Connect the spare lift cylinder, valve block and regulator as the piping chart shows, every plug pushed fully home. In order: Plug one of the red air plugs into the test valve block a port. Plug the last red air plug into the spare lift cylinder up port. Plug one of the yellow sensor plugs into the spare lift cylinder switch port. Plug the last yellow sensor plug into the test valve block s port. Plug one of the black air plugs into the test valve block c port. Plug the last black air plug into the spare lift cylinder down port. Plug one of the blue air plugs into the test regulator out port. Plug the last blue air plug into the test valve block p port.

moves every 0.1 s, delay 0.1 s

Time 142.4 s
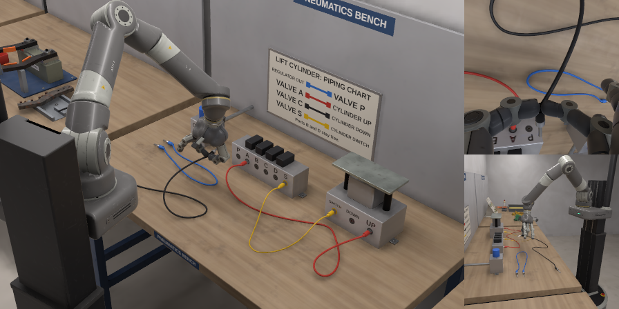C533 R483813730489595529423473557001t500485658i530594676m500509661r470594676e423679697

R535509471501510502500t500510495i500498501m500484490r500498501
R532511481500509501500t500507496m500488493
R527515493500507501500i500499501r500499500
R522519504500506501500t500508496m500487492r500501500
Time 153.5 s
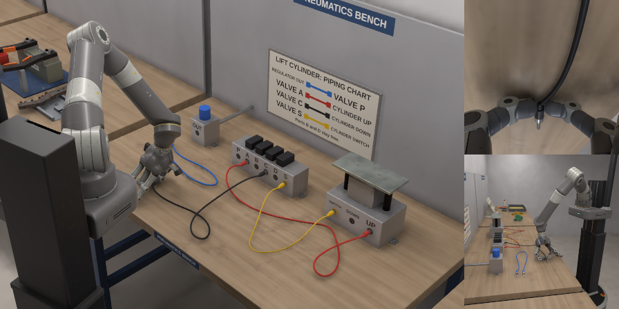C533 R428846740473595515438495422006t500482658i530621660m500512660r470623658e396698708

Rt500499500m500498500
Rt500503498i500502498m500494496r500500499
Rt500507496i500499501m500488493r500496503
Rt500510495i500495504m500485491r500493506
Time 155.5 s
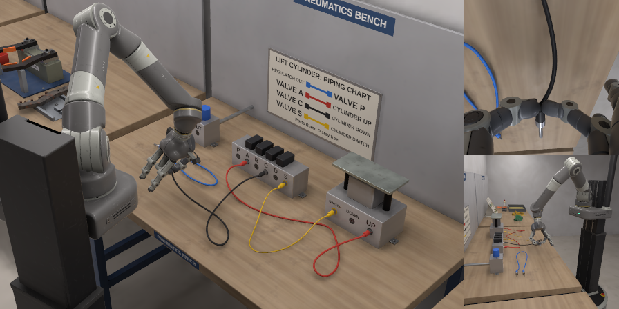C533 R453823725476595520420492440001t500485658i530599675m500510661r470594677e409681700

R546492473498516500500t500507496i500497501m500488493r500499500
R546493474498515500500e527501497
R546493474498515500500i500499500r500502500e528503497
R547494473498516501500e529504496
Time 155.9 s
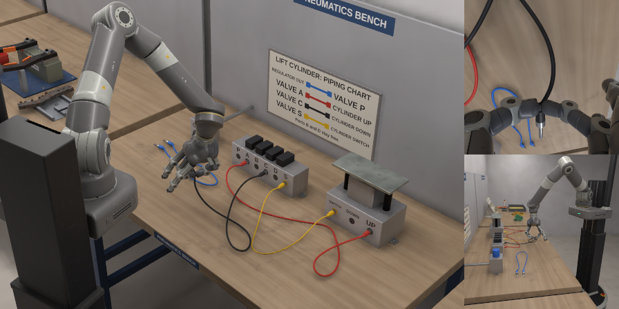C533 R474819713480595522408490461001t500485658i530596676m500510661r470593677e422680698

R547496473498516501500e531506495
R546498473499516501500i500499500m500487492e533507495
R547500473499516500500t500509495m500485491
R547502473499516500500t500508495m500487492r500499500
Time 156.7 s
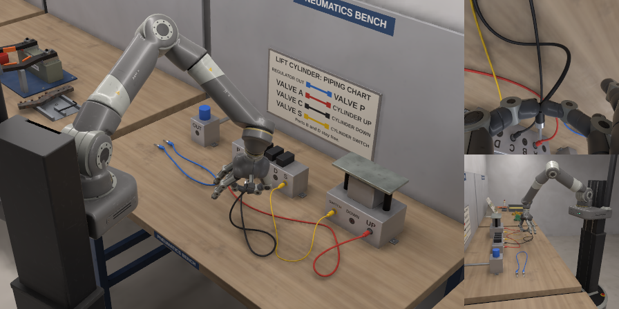C533 R515819690489596527401486510001t500485658i530594676m500509660r470593677e453688690

R546505473499516501500t500515491m500477485e531518488
R546507474499516501500
R546509474500515500500
R546511474500515500500
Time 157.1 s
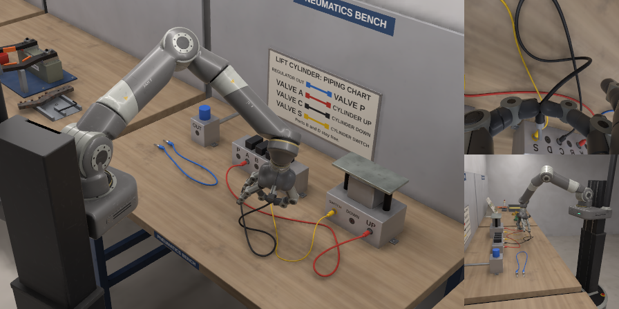C533 R536821678492596527407483533000t500486658i530594676m500508660r470594676e468697683

R545511474500516501500
R545511474500516501500
R545512475499515500500
R545512476499515500500
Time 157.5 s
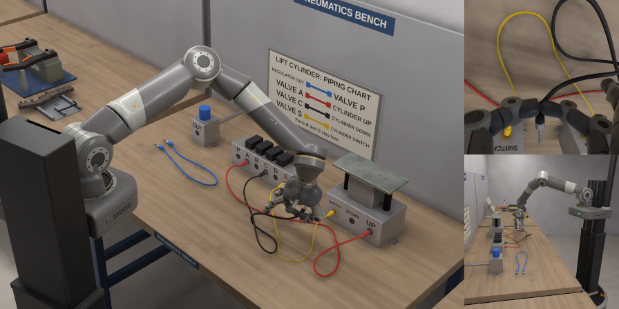C533 R556826666497596528418481554000t500486658i530594676m500508660r470594676e482707672

R541512482500515500500
R536514490500513500500
R529515501500511500500
R521516510500510500500
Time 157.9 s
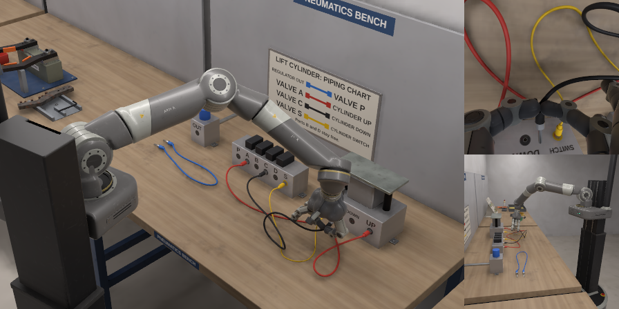C533 R573832659500596528432480571000t500486658i530594676m500508660r470594676e490719662

R514514512501507499500
R509510510501504499500
R505505506500502499500
R502501503500501499500
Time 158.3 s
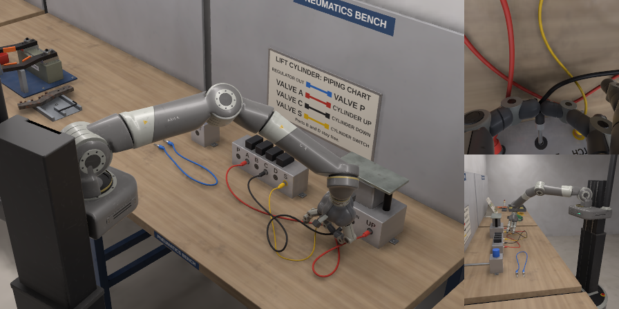C533 R579838663503596528439479577000t500486658i530594676m500508660r470594676e492724661

hold
hold
hold
R502499501497498503500
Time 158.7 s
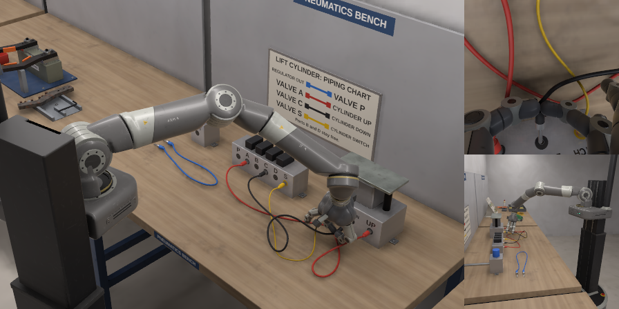C533 R579838664503596528440480577000t500486658i530594676m500508660r470594676e492724661

R503499502495496506500
R503500502496496506500
R503500502497497504500
R504499503
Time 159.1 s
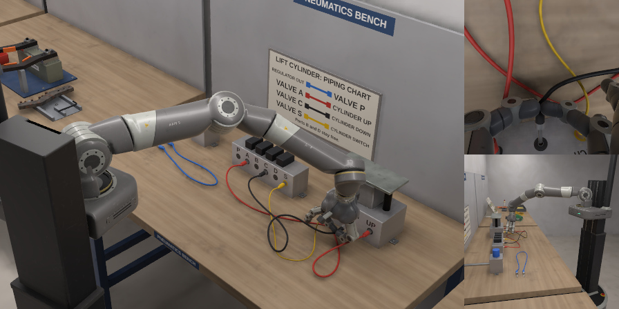C533 R580838664496597523438479576000t500486658i530594676m500508660r470594676e494729658

R505499505
R504498504
R502495501500498500500
R502493500500497500500
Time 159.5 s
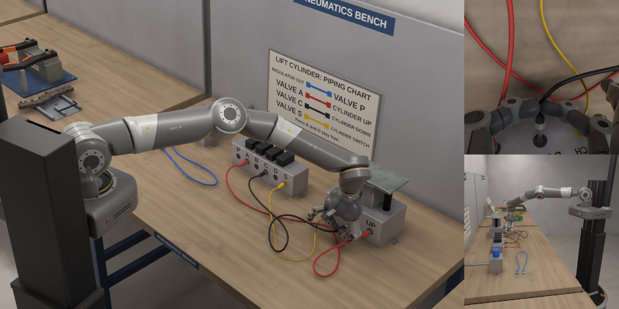C533 R582837666494597522437480575000t500486658i530594676m500508660r470594676e495732655

R503493500501497499500
R504496502505495495500
R504497504508492492500
R504498506510491491500
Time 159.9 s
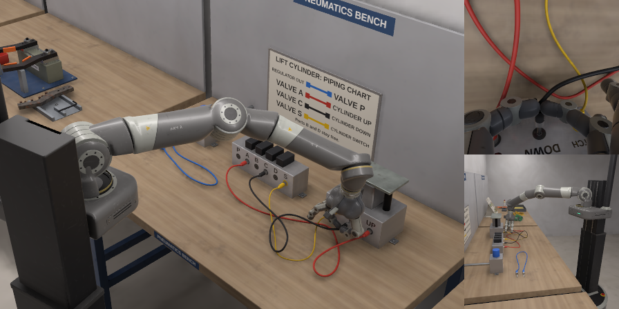C533 R583836666496597525431479570000t500485659i530594676m500508660r470594676e495729655

R505497507510492491500
R505498508506495494500t500516489m500477484
R506497509503497497500
R507497512
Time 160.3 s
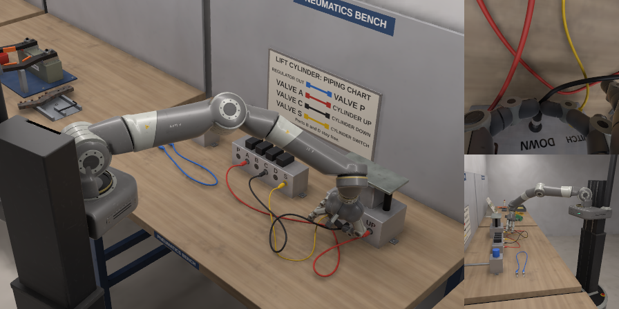C533 R585835667502594535424479561000t500485659i530594676m500508660r470594676e495727654

R509497513
R510497514
R508497513
R507496513
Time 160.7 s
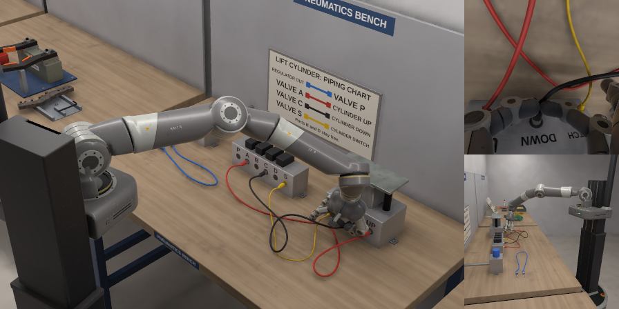C533 R587835669502594535423479561000t500485659i530594676m500508660r470594676e496730653

hold
R504497509
R501497504502499498500
R499498502
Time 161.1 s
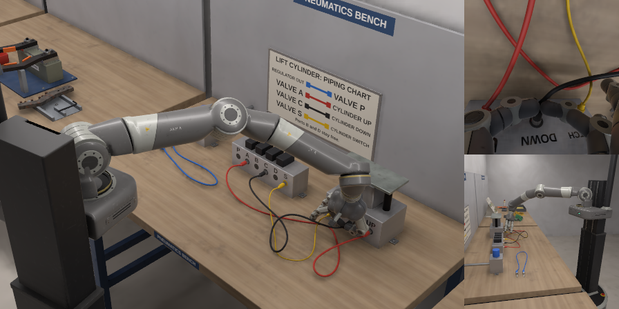C533 R587835669503594535423479561000t500485659i530594676m500508660r470594676e495729654

R498498501
R498498501
hold
R499498500
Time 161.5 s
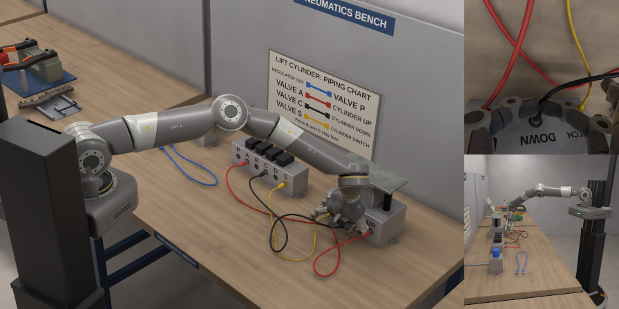C533 R587835669503593536423479561000t500485660i530594676m500508660r470594676e495728654

hold
Ri500501500
R499499501t500511492i500508496m500485489r500508497
Rt500500497i500520489m500501496r500516491
Rt500492498i500522487m500512499r500522487
R499498502t500491499i500520487m500514500
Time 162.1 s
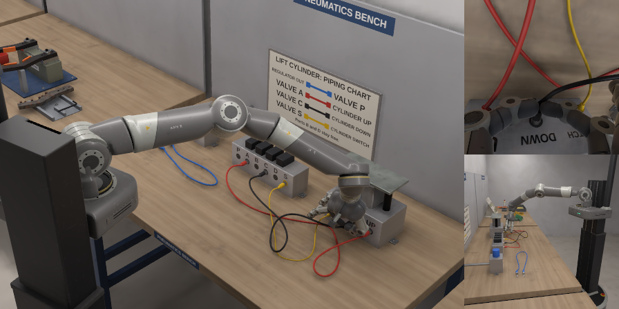C533 R586835669503593536423479560002t500484659i530608669m500509659r470605670e495728654

Rt500491500i500513490m500515502r500513491
R500499500m500511501r500509493
Rt500498500m500502501
Rt500501500m500498500
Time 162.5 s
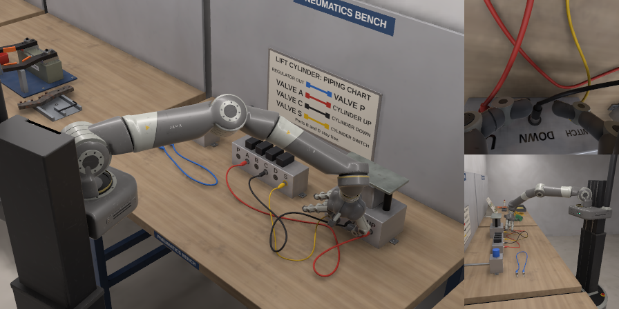C533 R586835670503593536423479560026t500475658i530624657m500525660r470623658e495728654

hold
R499496498m500498500
R498490495
R494481490
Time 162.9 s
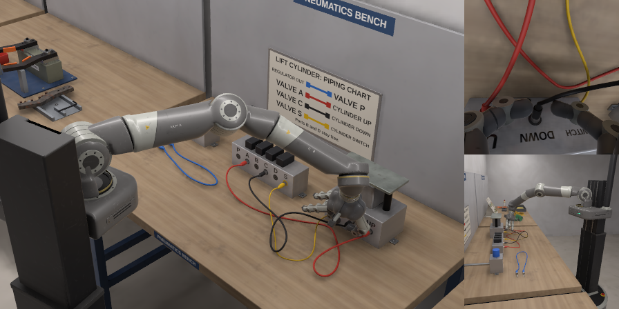C533 R586833668503593536423479560022t500476658i530625657m500522660r470624657e495726654

R490472484
R486464479500499500500
R483461476499498500500
R480462479499497500500e488465507
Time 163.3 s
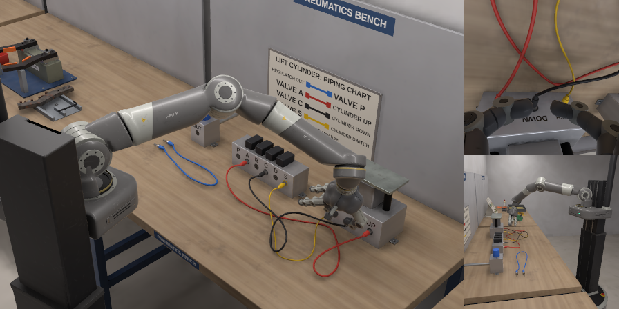C533 R580818660504593536422480559022t500476658i530625657m500522660r470624657e491710657

R477466487500497500500t500497500m500503500
R474476502500496500500
R470485516499495501500m500502500
R467494529499494500500
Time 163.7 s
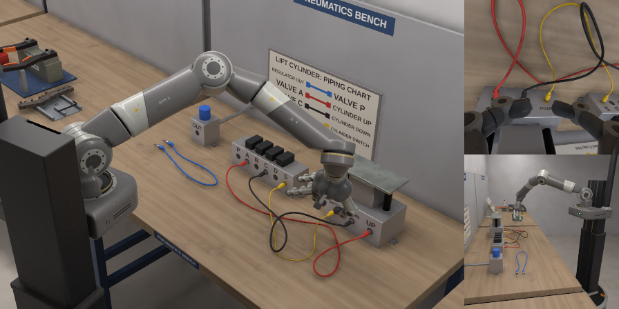C533 R571808659503593537419481555027t500474658i530625657m500524660r470624657e486699660

R465499538499493500500
R464500541499493500500
R465500540500494499500
R464500540500494500500
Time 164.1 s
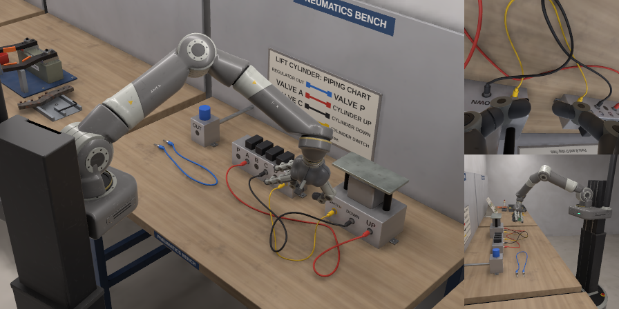C533 R555807675501593536414483547027t500473658i530625657m500524660r470624657e475692672

R464500540500493500500e471491523
R465500540500493499500
R465500540500494499500
R465500540499494499500
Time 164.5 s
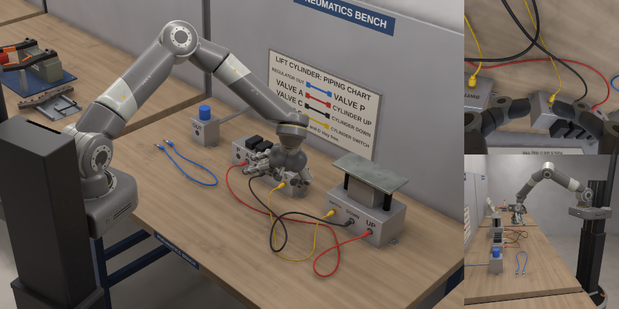C533 R538807695499593536409485538027t500473658i530625657m500524660r470624657e459686684

R465500540499493499500
R464501540500493500500
R464501540500494500500e471496514
R465500540500494499500e470497514
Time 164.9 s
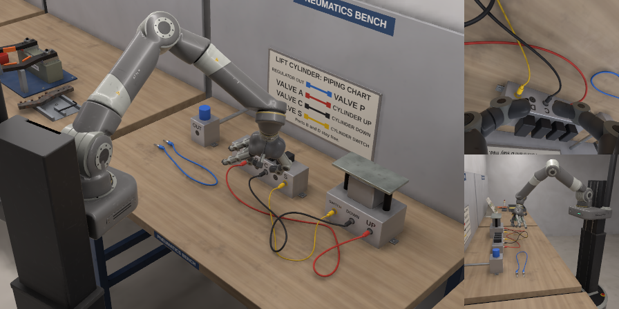C533 R522807713497594535405486529027t500473658i530625657m500524660r470624657e445683691

R465500540500493499500e471497512
R465501540500494499500e473498511
R465502540500494499500e473500510
R465503540500494499500e474501509
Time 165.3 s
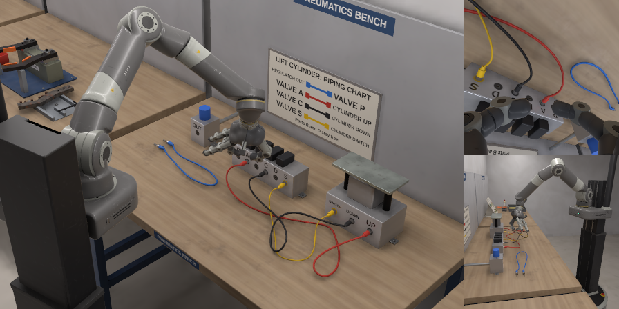C533 R506808731495594534403488520027t500473658i530625657m500524660r470624657e433682696

R465504540501493499500e476503509
R465505539501493499500
R465505539500494499500
R465505540500494499500
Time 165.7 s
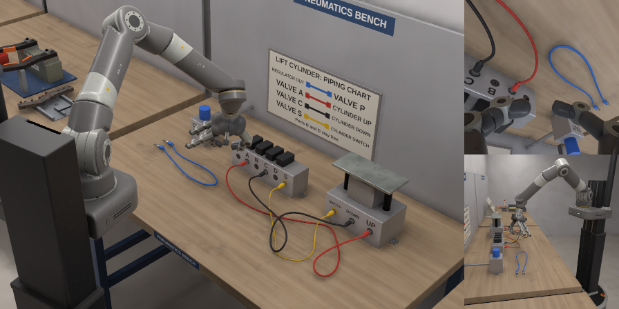C533 R493810746493594534401489511027t500473658i530625657m500524660r470624657e425683699

R465505540501493499500
R465505539501494499500
R465504539501494499500
R465504540501494499500
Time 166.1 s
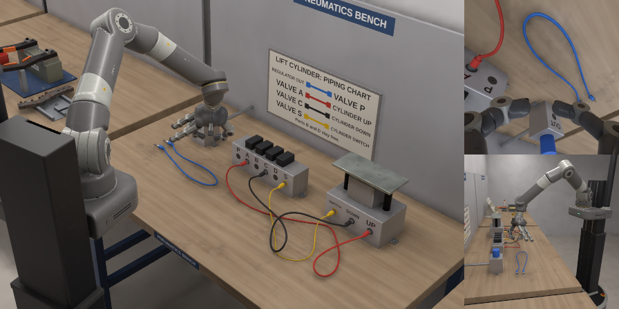C533 R475812766491594534400491500027t500473658i530625657m500524660r470624657e413687703

R465505540501494499500
R465505540501494499500e480516509
R465504540501493498500
R465505540500493498500
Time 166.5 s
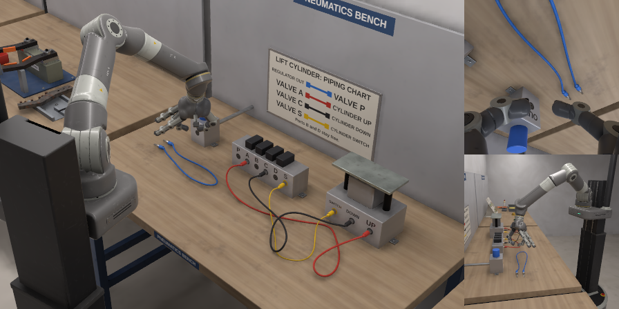C533 R460814784490594533401493490027t500473658i530625657m500524660r470624657e405694707

R466505539501494499500
R468504536501495499500
R471503532501495499500
R479503524501496500500
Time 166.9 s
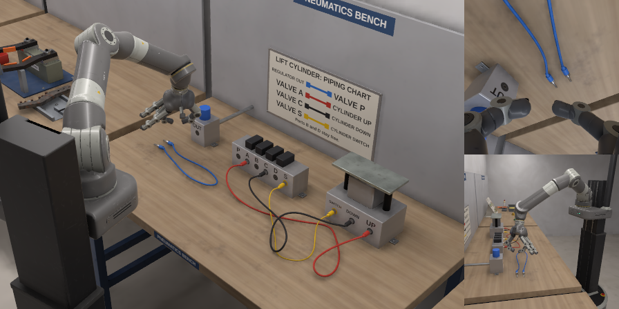C533 R445816800489594532402495482027t500473658i530625657m500524660r470624657e401702710

R488502515501498500500
R495500507501499500500
hold
hold
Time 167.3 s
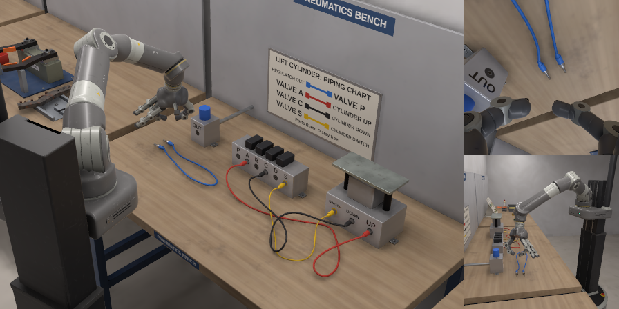C533 R442817804488594533402495479027t500473658i530625657m500524660r470624657e400705710

hold
hold
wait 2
R501500499
hold
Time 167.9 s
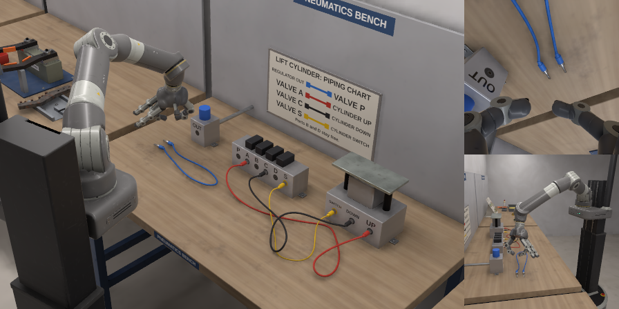C533 R442817804488594533402495479027t500473658i530625657m500524660r470624657e400705710

hold
hold
R500508501
R500517501500500501500
R500530501499499502500
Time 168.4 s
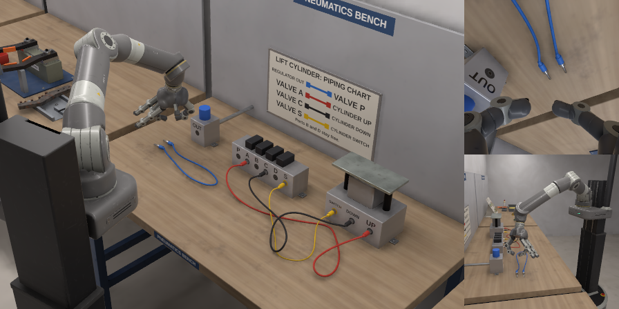C533 R442819804488594533402494479027t500473658i530625657m500524660r470624657e401707711

R500538502499499503500
R499541502
R499538502500500502500
R500531501
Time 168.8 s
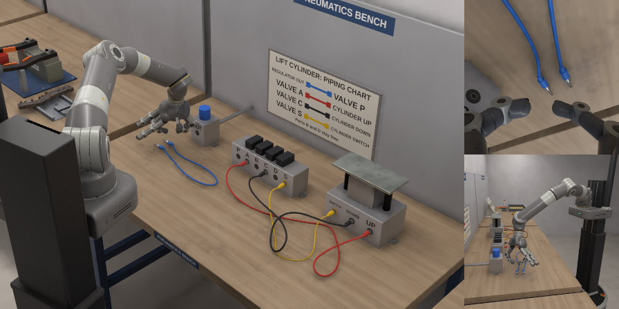C533 R442833805484594531403491479027t500473658i530625657m500524660r470624657e405717713

R501524500
R500514500
R500507500
R500502500
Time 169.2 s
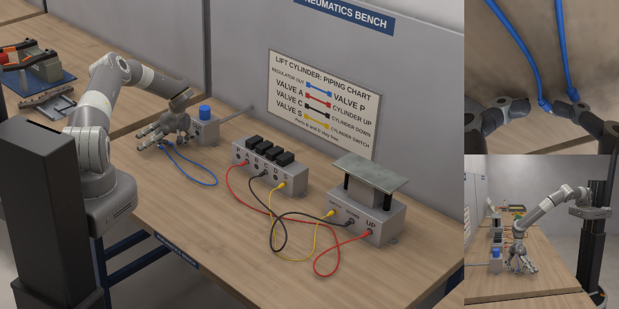C533 R442845805483594531403490479027t500473658i530625657m500524660r470624657e408726714

hold
R500500500
R500500500
Rt500505500m500496500
R501500499t500506500m500495500
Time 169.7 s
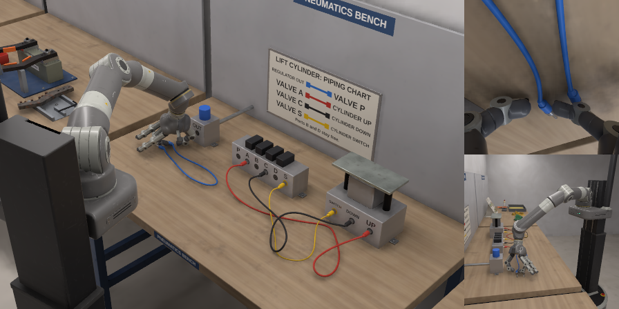C533 R442845805483594531403490479026t500474658i530625657m500524660r470624657e408726714

R502500498m500495500
Rt500504500m500495500
R501501499m500495500
Rt500503500m500495500
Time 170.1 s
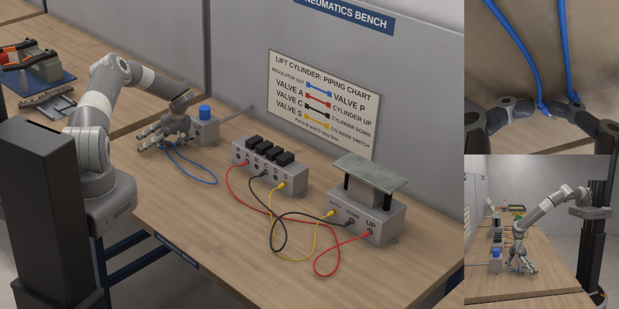C533 R442845805483593531403490479014t500480658i530625657m500517660r470624657e408726714

Rt500504500m500495500
R500501500t500501500m500498500
Rt500503498i500499501m500494497r500499501
Rt500506496i500495504m500489494r500495504
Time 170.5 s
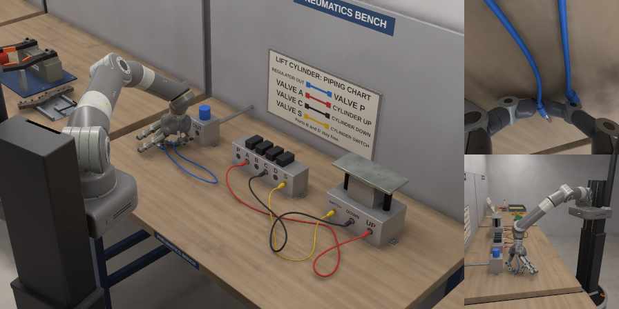C533 R442845805483593531403490479009t500481658i530625657m500514660r470624657e408726714

Rt500509495i500491507m500485492r500491507
Rt500506497m500490495r500492506
Rt500507497i500492506m500489494r500492506
Rt500506497i500492506m500490495r500492505
